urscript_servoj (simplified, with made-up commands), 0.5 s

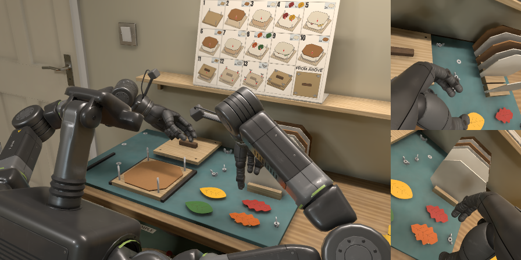R joints 152 66 -76 122 99 -103 57, 443 -264 162, 0 0 -100, 100 0 0, 60, tips 15 9 125, 24 84 125, 7 84 125, -10 41 66, -21 39 59. L joints 131 37 -79 100 100 -58 97, 579 -18 156, -19 -83 -52, -94 -1 35, 37, tips 15 -21 124, 24 -72 125, 7 -73 125, -10 -41 66, -21 -40 59. Torso joints 56. Base. Camera -238 -512 578, 80 46 -39, 49 -87 -1
right: servoj([2.6591, 1.1491, -1.3273, 2.1276, 1.7268, -1.7978, 0.9947])
right: rq_move(96)
right: set_thumb([0.015, 0.009, 0.125])
right: set_index([0.024, 0.084, 0.125])
right: set_middle([0.007, 0.084, 0.125])
right: set_ring([-0.010, 0.041, 0.066])
right: set_little([-0.021, 0.039, 0.059])
left: servoj([2.2871, 0.6509, -1.3802, 1.7387, 1.7491, -1.0076, 1.6962])
left: rq_move(158)
left: set_thumb([0.015, -0.021, 0.124])
left: set_index([0.024, -0.072, 0.125])
left: set_middle([0.007, -0.073, 0.125])
left: set_ring([-0.010, -0.041, 0.066])
left: set_little([-0.021, -0.040, 0.059])
set_torso([0.056])
set_base([0.000, 0.000, 0.0000])

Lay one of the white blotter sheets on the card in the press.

right: servoj([2.6600, 1.1488, -1.3268, 2.1277, 1.7277, -1.7984, 0.9952])
right: rq_move(95)
right: set_ring([-0.010, 0.041, 0.067])
left: servoj([2.2409, 0.4220, -1.5007, 1.7260, 1.2069, -0.7575, 1.9406])
left: rq_move(157)
left: set_index([0.024, -0.071, 0.125])
left: set_ring([-0.010, -0.041, 0.065])
set_base([0.000, 0.000, -0.0002])
